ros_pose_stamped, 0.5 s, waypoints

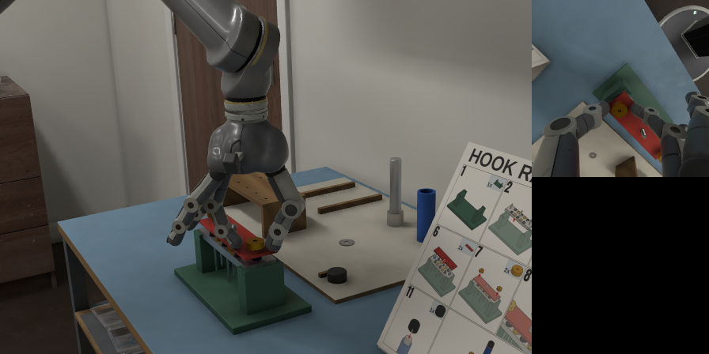R 479 -253 125, -1 0 -100, -67 74 0, 35, tips 0 -31 176, 30 111 168, 0 28 178, -30 112 167. Base. Camera -24 -1138 540, 49 82 -31, 85 -53 -5
pose: {position: {x: 0.4789, y: -0.2527, z: 0.1249}, orientation: {x: 0.362, y: -0.932, z: 0.000, w: 0.003}}
gripper: {position: 0.0348}
thumb: {thumb_x: 0.0000, thumb_y: -0.0305, thumb_z: 0.1759}
index: {index_x: 0.0303, index_y: 0.1105, index_z: 0.1677}
middle: {middle_x: 0.0000, middle_y: 0.0276, middle_z: 0.1783}
ring: {ring_x: -0.0303, ring_y: 0.1122, ring_z: 0.1673}
base: {forward: 0.0000, left: 0.0000, turn_left: 0.000}

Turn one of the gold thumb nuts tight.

pose: {position: {x: 0.4790, y: -0.2527, z: 0.1300}, orientation: {x: 0.365, y: -0.931, z: 0.000, w: 0.004}}
gripper: {position: 0.0353}
thumb: {thumb_x: 0.0000, thumb_y: -0.0302, thumb_z: 0.1758}
index: {index_x: 0.0303, index_y: 0.1240, index_z: 0.1574}
middle: {middle_x: 0.0000, middle_y: 0.0282, middle_z: 0.1784}
ring: {ring_x: -0.0303, ring_y: 0.1211, ring_z: 0.1603}
base: {forward: 0.0000, left: 0.0000, turn_left: -0.001}
